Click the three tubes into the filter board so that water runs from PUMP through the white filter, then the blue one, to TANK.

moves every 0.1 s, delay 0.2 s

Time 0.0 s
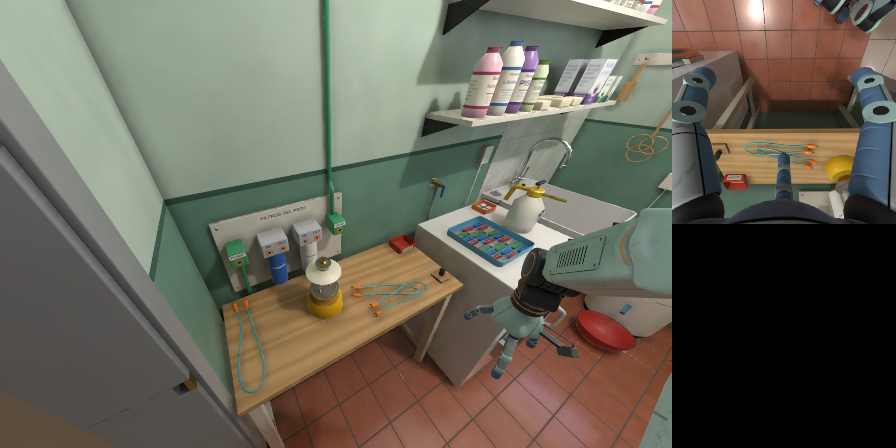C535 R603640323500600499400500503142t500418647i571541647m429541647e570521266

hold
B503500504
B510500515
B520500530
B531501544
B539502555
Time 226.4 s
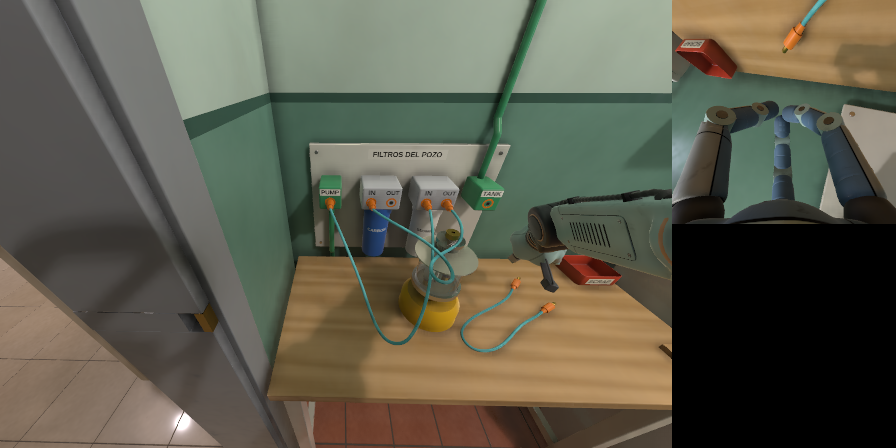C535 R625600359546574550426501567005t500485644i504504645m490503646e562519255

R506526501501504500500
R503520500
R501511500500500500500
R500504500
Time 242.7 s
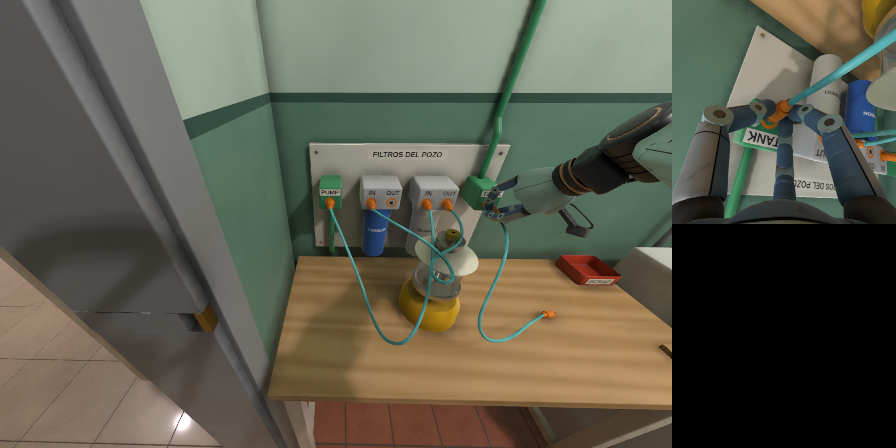C535 R595568363485577562401488491012t500482645i506510648m490507648e561516249

R500500503
R500500502
R500498501
R500496501
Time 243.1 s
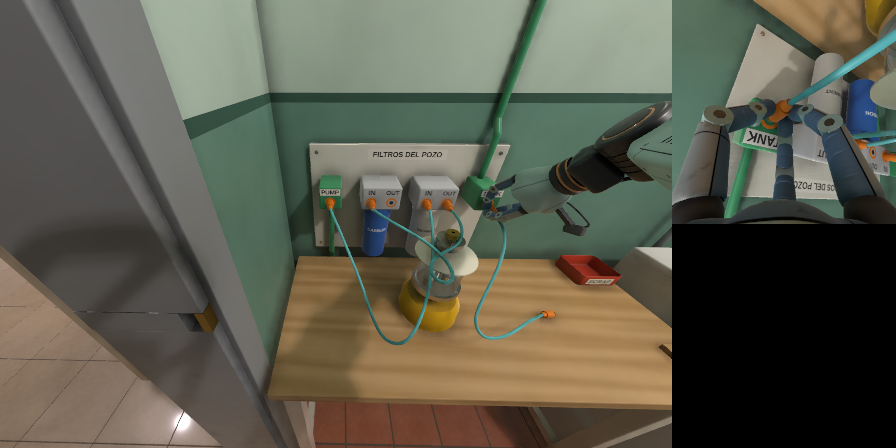C535 R595568364485577562401488491012t500482645i506510648m490507648e561517250

R500496501
R500496502
hold
R500498502
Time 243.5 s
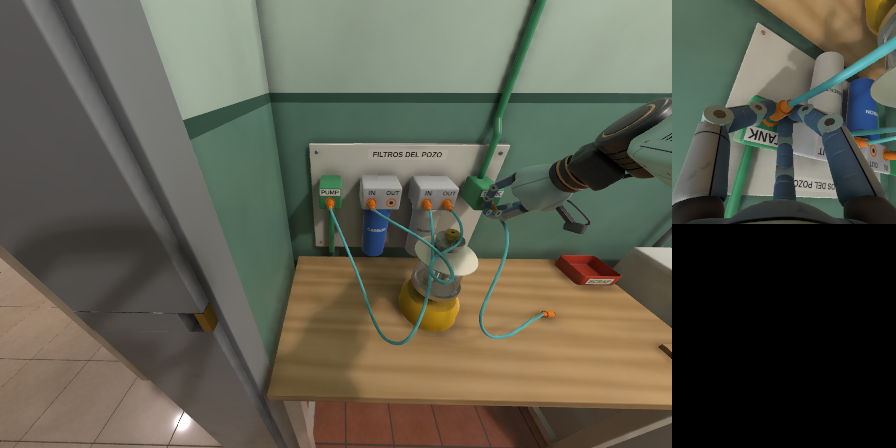C535 R595567364485577561401488491011t500482645i506510648m491507648e561517250

hold
hold
hold
hold
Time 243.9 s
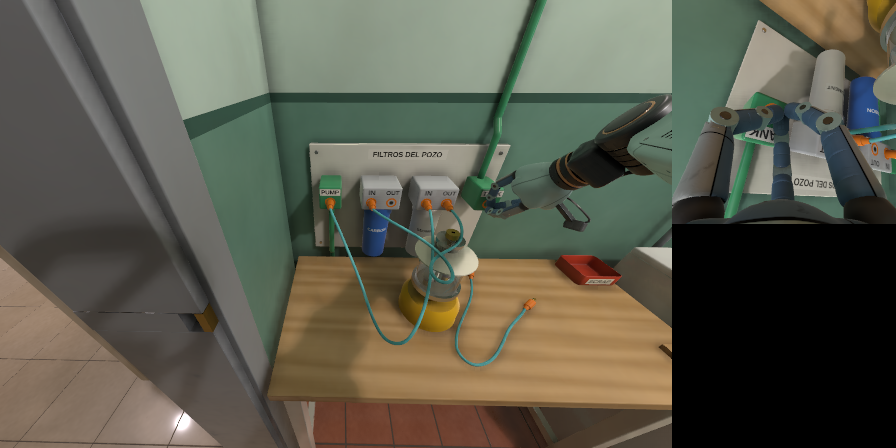C535 R595567365485577562401488491000t500491641i507505648m493500645e562517250

hold
hold
R503505488t500495504i505502499m496504500
R506512478500501500500t500483506i516508499m484513502
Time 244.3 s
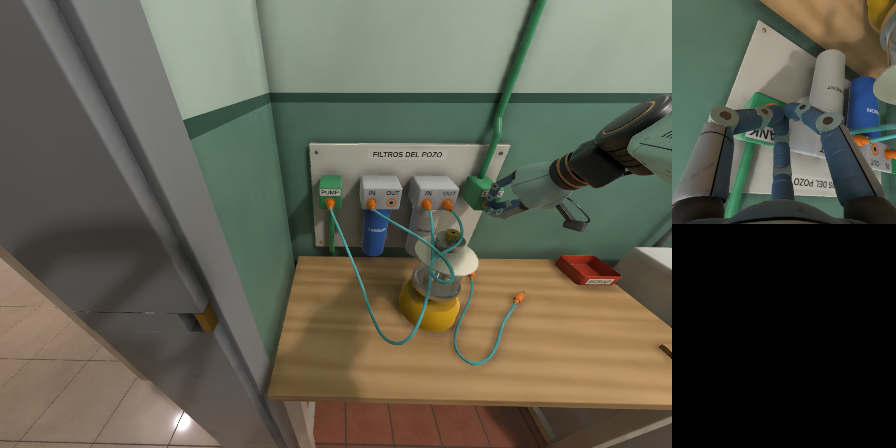C535 R595566365485577562401488491000t500491641i507505648m493500645e562517250

R508524479497508499500i516508499
R508535488493515498500m488509501
R506538497492519497500
R504533503492519497500
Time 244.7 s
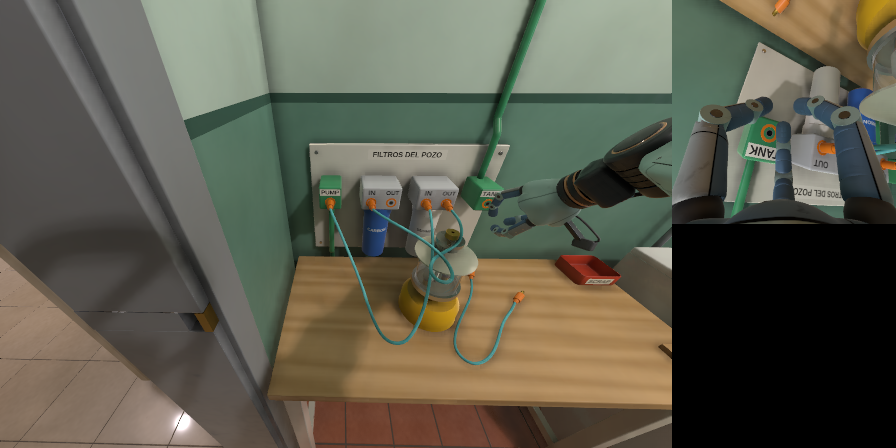C535 R598574358490579560401489499030t500476646i519511646m480511647e559516246

R502530507492518497500
R502531509492518497500
R502535511493517497500
R503539512494516498500
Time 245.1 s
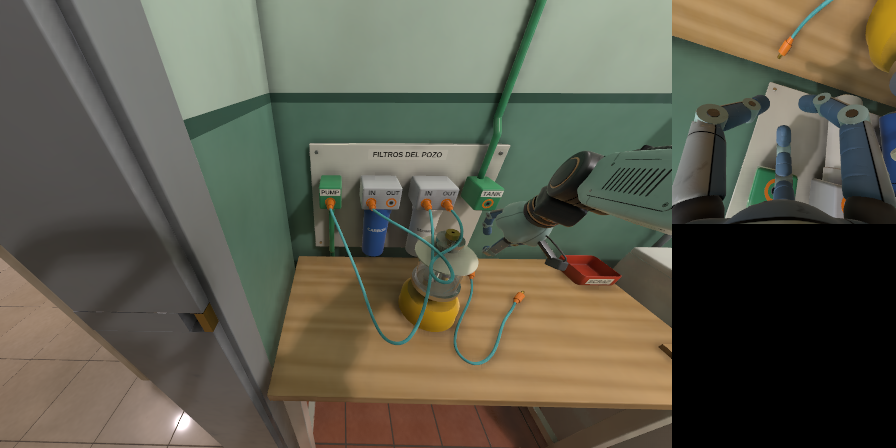C535 R600589359510586550404495527037t500474647i523513646m477513646e559516248

R502539513495512499500
R501536512496508499500
R501528509
R501520506
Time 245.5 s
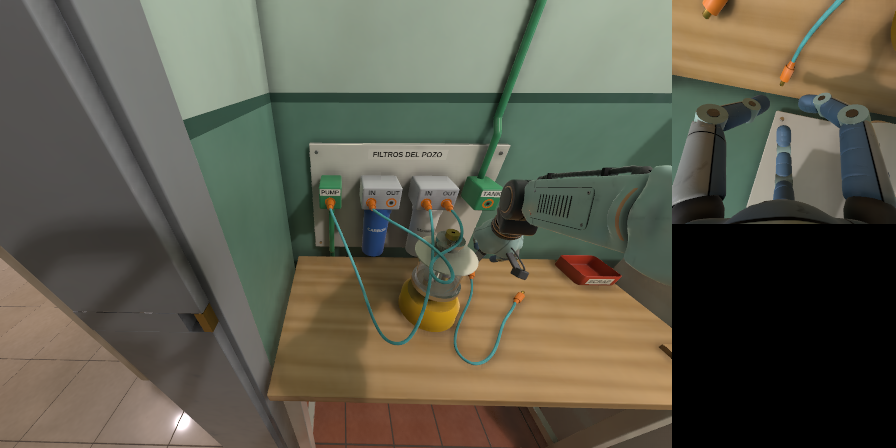C535 R601605364521589539412501547037t500474647i523513646m477513646e562521259

R500511503
hold
hold
hold
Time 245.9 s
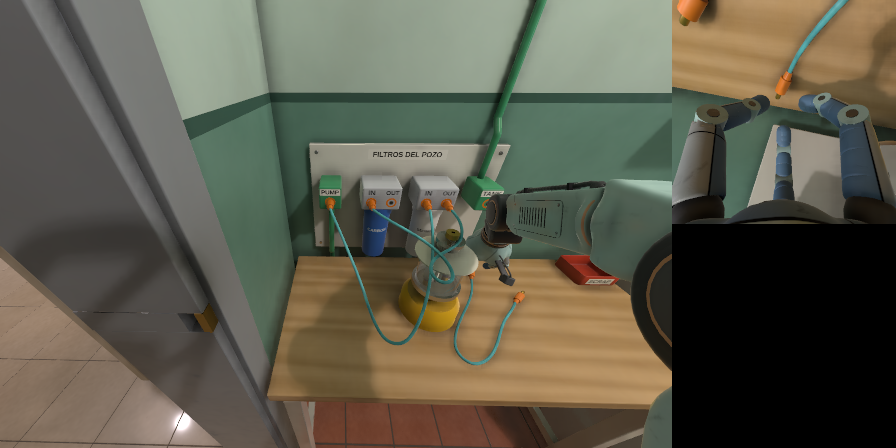C535 R601613366523590538412502548037t500474647i523513646m477513646e563524265

Rt500490500i496497501m504498501
hold
Ri496497501m504498501
Ri496498501m504498501
Ri495497500m504498501
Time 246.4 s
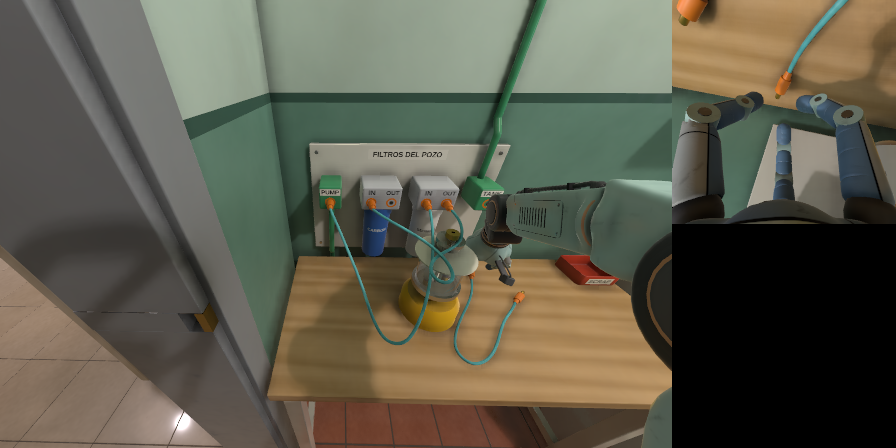C535 R601613366522590538412501548038t500465647i520511647m480511647e563524265

Ri494497499m505497500
Ri493496498m506497499
Ri493496498m506496499
Ri493496498m506497499
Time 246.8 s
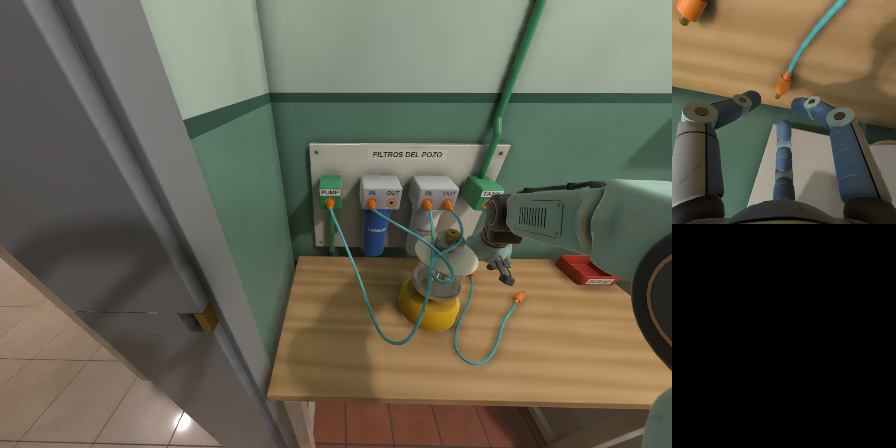C535 R601613366522590538412501548031t500464647i515508647m485509648e563524265

Ri493496498
Ri494497498
hold
R500501501
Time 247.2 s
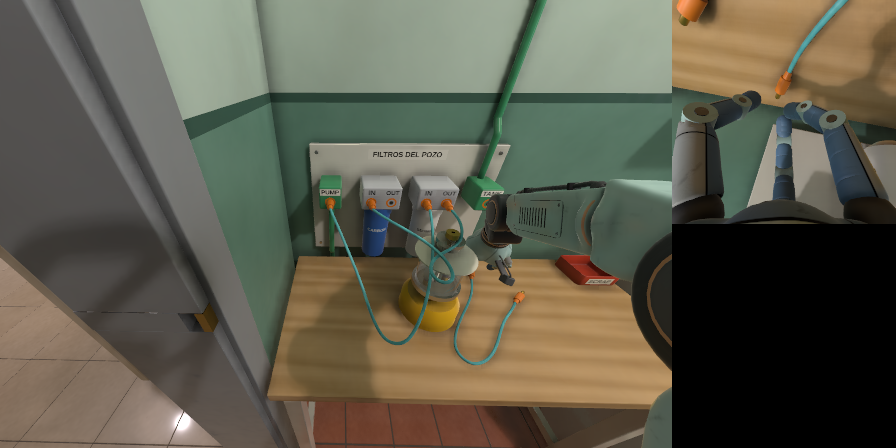C535 R601613366522590538412501548020t500464647i506503645m491506647e563524265

R501507504498495501500
R501514508496490501500
R501520508495489501500
R501521506496490501500
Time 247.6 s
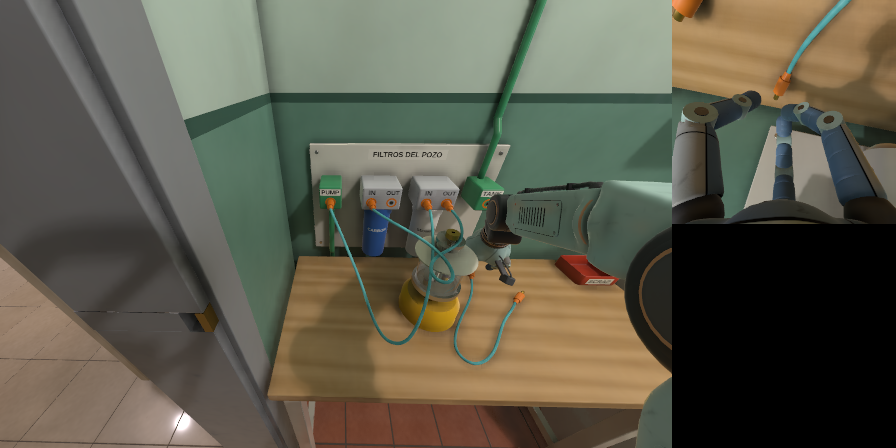C535 R602615367520591538410502544019t500464647i505502644m491506647e564525266

R501519503498494501500
R500517502
R499514501
R500510500
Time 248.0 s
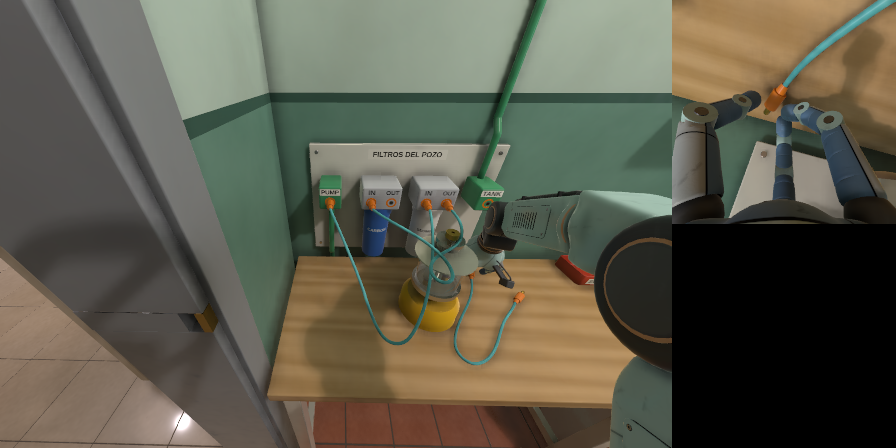C535 R602623369514593535406502533019t500464647i505502644m491506647e566529272

hold
R500501500
R500500500
hold
